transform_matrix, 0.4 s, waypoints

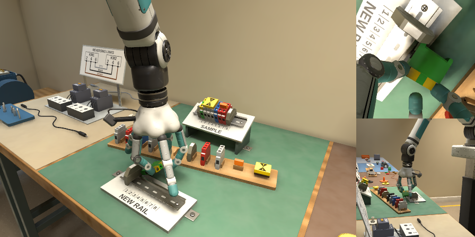R 576 -99 903, -1 -7 -100, 75 -66 4, 34, tips 0 -25 147, 102 -34 137, 15 23 147, -13 18 145, -102 -33 138. Camera 144 -244 1220, 89 21 -41, 23 -97 -1
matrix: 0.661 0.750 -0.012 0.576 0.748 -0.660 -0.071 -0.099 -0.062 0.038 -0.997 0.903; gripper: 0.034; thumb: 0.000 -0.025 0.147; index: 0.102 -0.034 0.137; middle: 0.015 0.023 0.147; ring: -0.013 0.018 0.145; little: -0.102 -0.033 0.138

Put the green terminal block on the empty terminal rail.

matrix: 0.661 0.750 0.010 0.581 0.750 -0.661 -0.022 -0.090 -0.010 0.022 -1.000 0.916; gripper: 0.019; thumb: 0.000 -0.022 0.145; middle: 0.014 0.018 0.145; ring: -0.013 0.019 0.145; little: -0.107 -0.035 0.134
